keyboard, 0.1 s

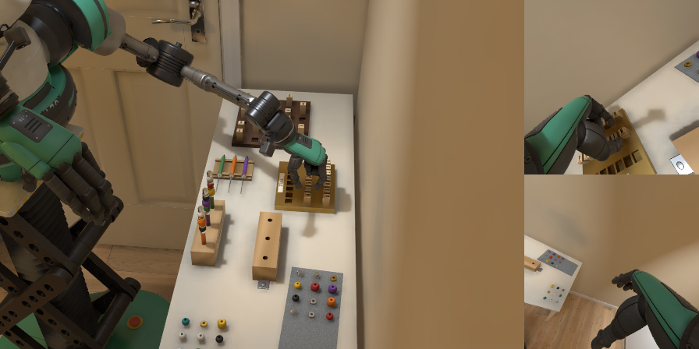R -255 557 591, -1 100 0, 95 1 -31, 96, tips 15 -12 123, 21 106 124, 4 106 125, -13 107 122, -28 104 102. L 102 969 1056, 1 100 0, -100 1 10, 15, tips 15 -26 124, 15 -68 126, 7 -44 70, -10 -41 61, -22 -40 56. Base. Camera 1036, 0 66 75, 100 0 0

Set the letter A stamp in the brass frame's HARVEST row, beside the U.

L> r7 w23 x1 index 0 0 -1 middle -1 0 1 little 0 0 2
